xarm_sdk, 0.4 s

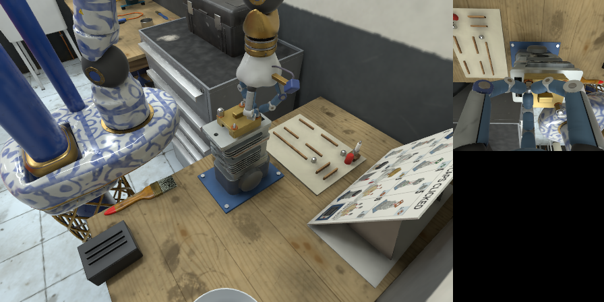R 293 -334 260, 0 1 -100, -87 49 0, 9, tips 0 -13 132, 11 7 132, -11 6 132. Base. Camera -12 -678 622, 36 58 -73, 82 -57 -4
arm.set_servo_cartesian([292.8, -333.9, 259.5, 179.9, 0.6, -119.3])
arm.set_gripper_position(56)
arm.move_thumb(0.0, -12.7, 131.7)
arm.move_index(11.1, 6.8, 131.9)
arm.move_middle(-10.9, 5.5, 132.1)
base.move(0.0, 0.0, 0.0)

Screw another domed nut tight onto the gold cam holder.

arm.set_servo_cartesian([292.5, -334.9, 258.4, 179.9, 0.6, -112.4])
arm.set_gripper_position(72)
arm.move_thumb(0.0, -14.8, 131.7)
arm.move_index(12.1, 7.8, 131.9)
arm.move_middle(-12.1, 6.5, 132.2)
base.move(0.0, -0.1, 0.0)
